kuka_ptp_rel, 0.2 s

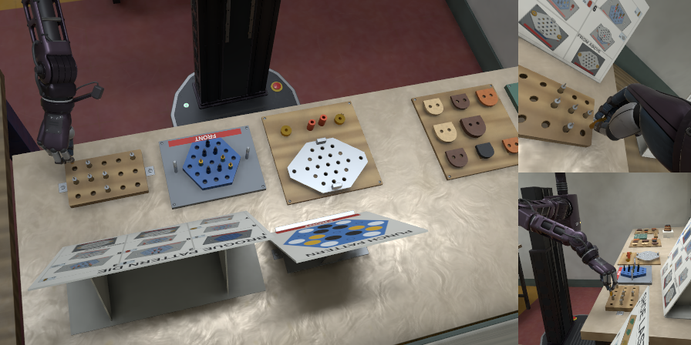R joints 66 100 -92 100 55 -28 49, 387 -538 881, 9 -4 -100, 91 -40 9, 1, tips 13 32 104, 20 46 105, 5 45 105, -8 33 50, -18 33 46. Torso joints 646. Base. Camera 964 -362 1908, -38 20 -90, 29 95 9

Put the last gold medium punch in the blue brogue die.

PTP_REL {A1 1.03, A2 -0.19, A3 3.77, A4 5.86, A5 -0.09, A6 -6.58, A7 0.37}
GRIP(0.0)
SET_ring({ring_x 0.1, ring_y -0.1, ring_z -0.9})
SET_little({little_x 0.0, little_y 0.0, little_z -0.9})
